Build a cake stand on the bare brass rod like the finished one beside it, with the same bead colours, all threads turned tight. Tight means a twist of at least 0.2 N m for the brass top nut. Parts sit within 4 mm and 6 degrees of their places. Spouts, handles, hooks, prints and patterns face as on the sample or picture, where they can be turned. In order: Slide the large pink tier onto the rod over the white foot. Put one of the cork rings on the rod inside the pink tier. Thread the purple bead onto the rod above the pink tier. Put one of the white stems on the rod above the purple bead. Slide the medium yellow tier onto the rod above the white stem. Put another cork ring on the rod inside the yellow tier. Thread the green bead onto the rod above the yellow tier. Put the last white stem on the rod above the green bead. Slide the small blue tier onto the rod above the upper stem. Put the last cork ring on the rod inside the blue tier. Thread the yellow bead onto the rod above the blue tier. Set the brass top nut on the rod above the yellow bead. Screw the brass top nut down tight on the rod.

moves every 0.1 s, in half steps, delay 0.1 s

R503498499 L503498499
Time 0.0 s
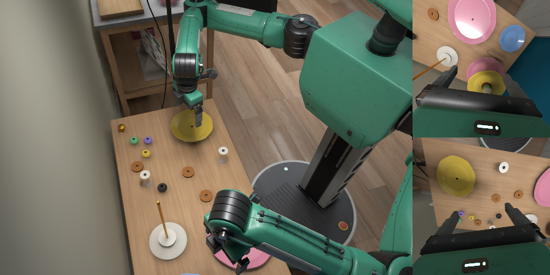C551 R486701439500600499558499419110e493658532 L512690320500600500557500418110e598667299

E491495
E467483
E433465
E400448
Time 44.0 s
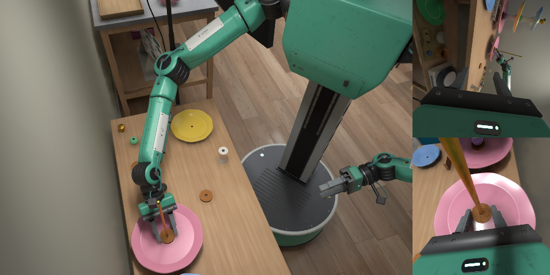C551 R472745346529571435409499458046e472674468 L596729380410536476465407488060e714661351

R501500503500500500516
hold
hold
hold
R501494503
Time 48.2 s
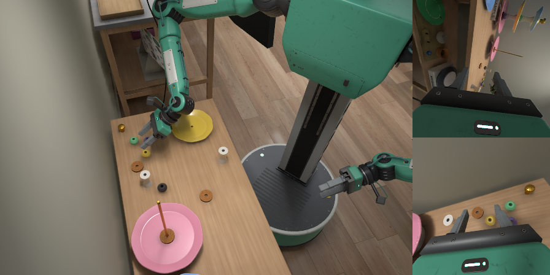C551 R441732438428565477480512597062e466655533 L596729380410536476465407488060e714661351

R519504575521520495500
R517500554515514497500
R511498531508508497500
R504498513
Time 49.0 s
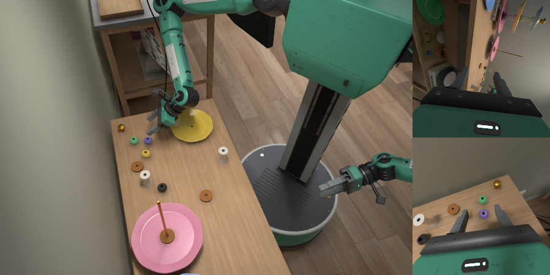C551 R445733451428569494491500600062e466652536 L596729380410536476465407488060e714661351

R502504501500500500497
R502510501
R500518500
R500528500
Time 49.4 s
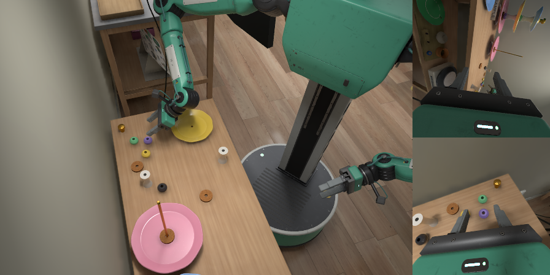C551 R444736451428569494491500600059e466654535 L596729380410536476465407488060e714661351

R503534499
R504536500
R501528503
R502518501
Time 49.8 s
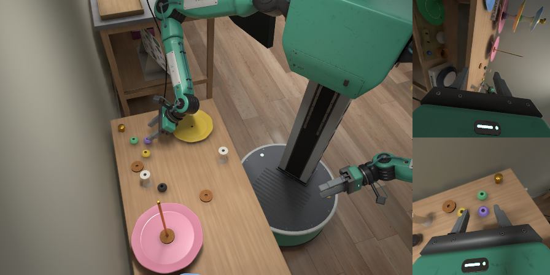C551 R445743451428570494491499600059e467657534 L596729380410536476465407488060e714661351

R502508501
R502502501
hold
hold
R497502501
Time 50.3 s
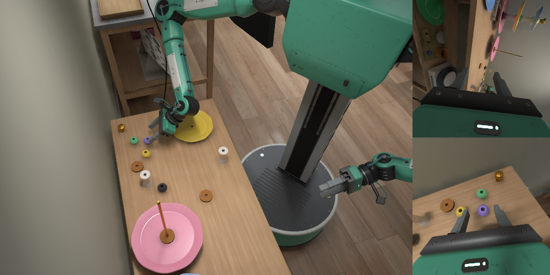C551 R445745451428570494491500600059e467659533 L596729380410536476465407488060e714661351

R493510501
R488518501
R486526502
R486530502
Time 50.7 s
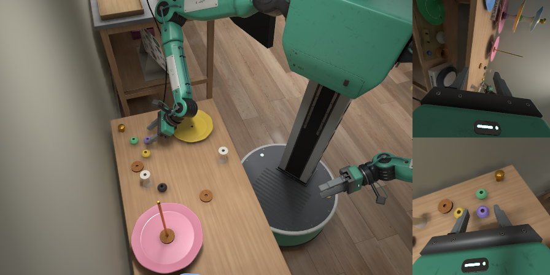C551 R442748451428570494491500600059e467660532 L596729380410536476465407488060e714661351

R486530502
R491524500
R497518501
R499512502
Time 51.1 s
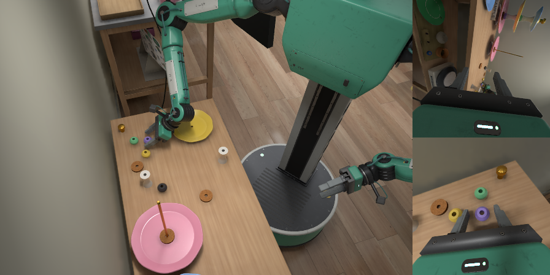C551 R440754451428570494491500600059e468663531 L596729380410536476465407488060e714661351

R500506500
hold
hold
R501498503499500502460
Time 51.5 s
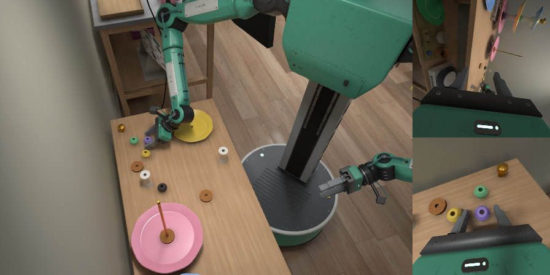C551 R440756451429570494491500600059e468664530 L596729380410536476465407488060e714661351

R501498503499500502460
R501498503500500500460
R502498501500500500490
R502498501500500500490
R502498501500500500490
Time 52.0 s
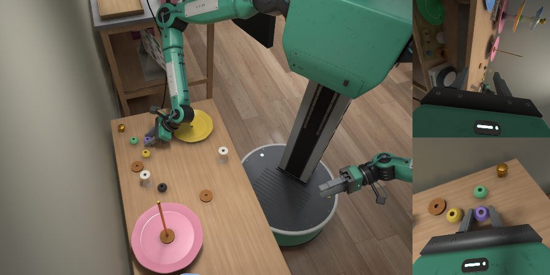C551 R440756451428569494491500600036e468664530 L596729380410536476465407488060e714661351

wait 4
R502492501
R502484501
R502474501
R501464498
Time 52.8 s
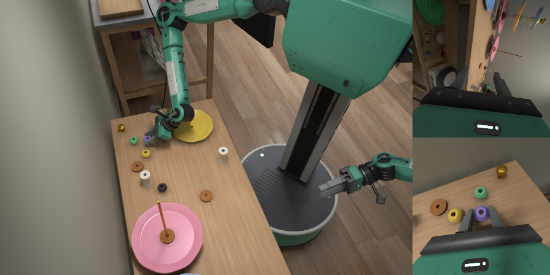C551 R440754451428569494491500600036e468663531 L596729380410536476465407488060e714661351

R504450493498498499500
R506440485500494500500
R512438468500488500500
R518438453500482500500
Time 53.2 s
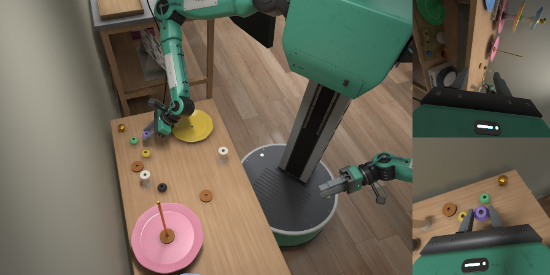C551 R441741447429570490486500599036e467657533 L596729380410536476465407488060e714661351

R524438436500476500500
R529440423500470500500
R533440415500468500500
R533440411500466500500
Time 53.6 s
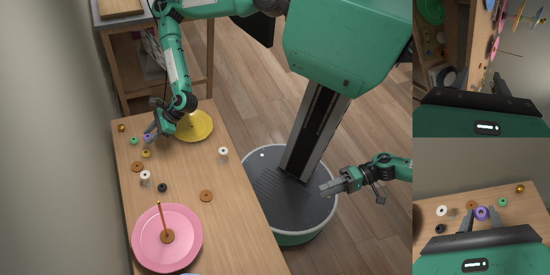C551 R447728431432569475465500594036e465656529 L596729380410536476465407488060e714661351

R533440411498466499500
R534440412498466499500
R533440414500466500500e485492459
R536438413500466500500
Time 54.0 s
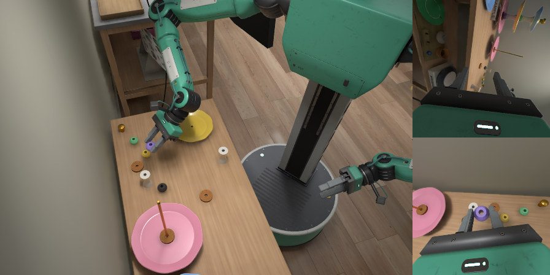C551 R453716414440570461445500584036e463656524 L596729380410536476465407488060e714661351

R536438413500466500500
R535440415500466500500
R533440414498466499500
R535440415498466499500
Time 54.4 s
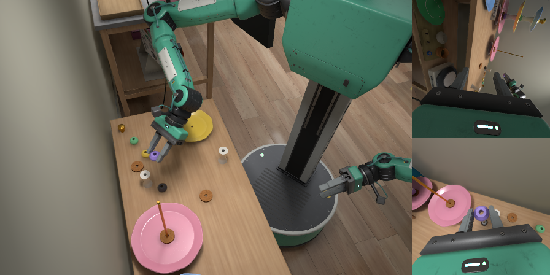C551 R461703394452569447425500567036e460654514 L596729380410536476465407488060e714661351

R535438415500466500500
R535438415500468500500
R536440417500468500500
R535442424500468500500
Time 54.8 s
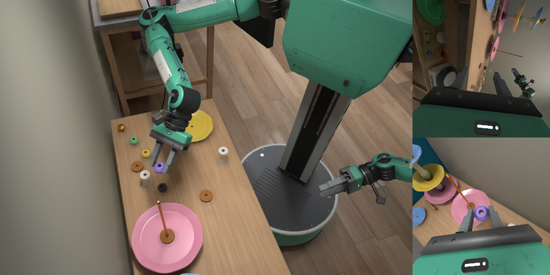C551 R468690375467569436411500546036e458651501 L596729380410536476465407488060e714661351

R529450436498474499500
R522460448498480499500
R516472465500484500500
R510482480500490500500
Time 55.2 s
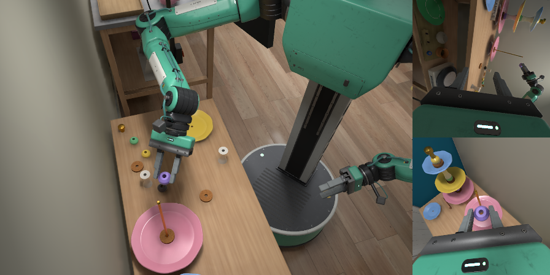C551 R474680361480569431404500527036e457647488 L596729380410536476465407488060e714661351

R505492494
R502496501
hold
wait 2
R498498495
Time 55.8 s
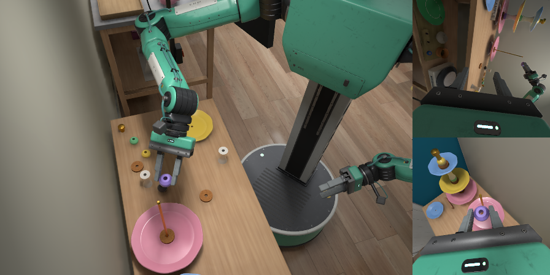C551 R475679360481569430403500526036e457647487 L596729380410536476465407488060e714661351

R496498487
R493498474
R490496463
R489496456
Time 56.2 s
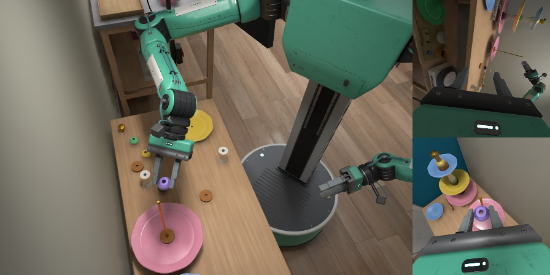C551 R474679356482569431403500526036e457647484 L596729380410536476465407488060e714661351

R488498453
R490504463
R493506478
R497508492
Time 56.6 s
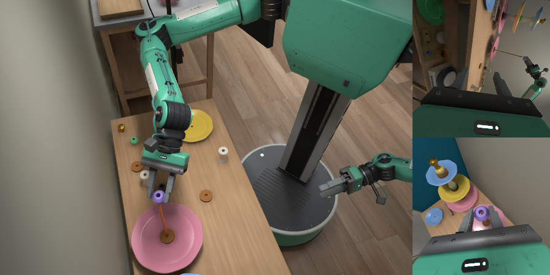C551 R471679346482570431403500526036e459647475 L596729380410536476465407488060e714661351

R500510500
R501508503
R500506500
R500502500
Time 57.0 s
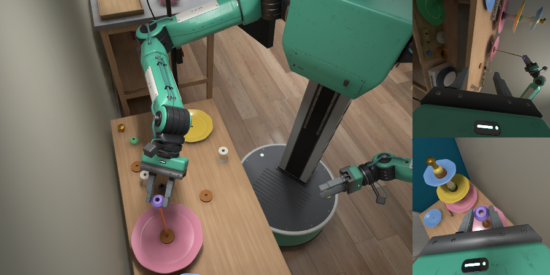C551 R471682345481570431403500526036e459648474 L596729380410536476465407488060e714661351

hold
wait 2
R501500503
R501502503
R501504503
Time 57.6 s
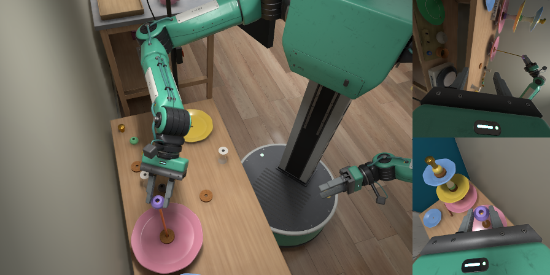C551 R471682345482570431403500526036e459648474 L596729380410536476465407488060e714661351

R501506503
R501508503
R502508501
R502506501
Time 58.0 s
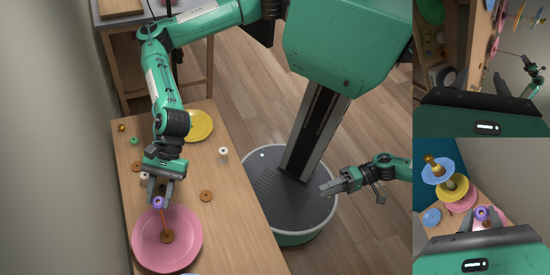C551 R471684345482569430403500526036e459649474 L596729380410536476465407488060e714661351

R501506503
R501504503
R500502500
hold
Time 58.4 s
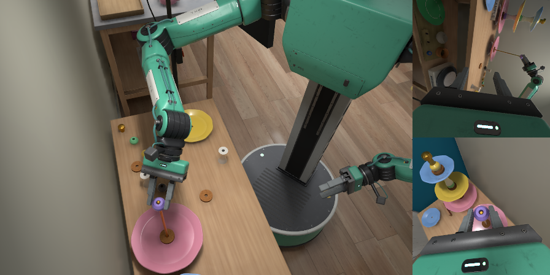C551 R471686345481569430403500526036e460650474 L596729380410536476465407488060e714661351

R501500503
hold
hold
R502504501
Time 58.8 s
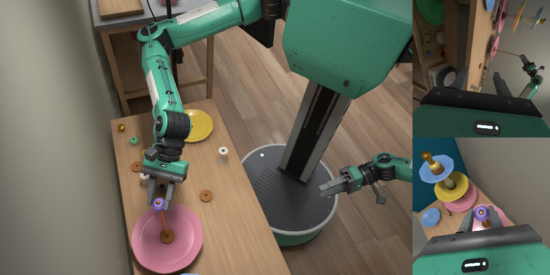C551 R471686345482569431403500526036e460650475 L596729380410536476465407488060e714661351

R502512501
R501528503
R501546503
R502566501
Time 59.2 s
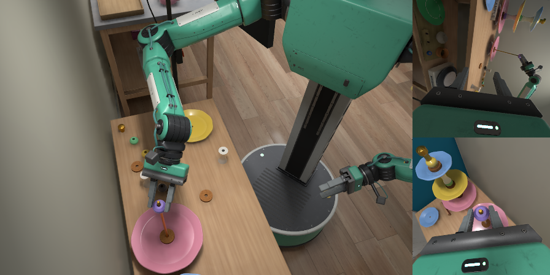C551 R471691345481570431403500526036e460652475 L596729380410536476465407488060e714661351

R501576503
R501584503
R501586503
R501586503
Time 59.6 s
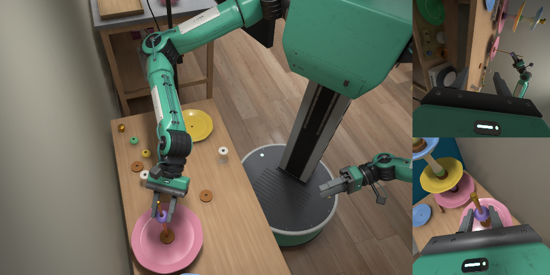C551 R471708345482570431403500526036e463659475 L596729380410536476465407488060e714661351

R501586503499498502500
R501584503
R500584504
R501576503
